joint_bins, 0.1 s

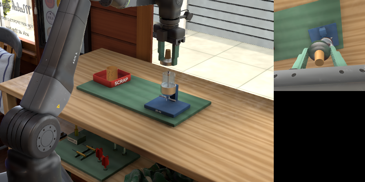R joints -28 41 56 0 82 -166, 620 222 192, 0 0 -100, 25 -97 0, 53. Torso joints 437. Base. Camera -195 -1047 754, 44 80 -41, 88 -47 1

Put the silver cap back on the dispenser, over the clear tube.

130 126 132 128 126 126 100 128 128 128 128
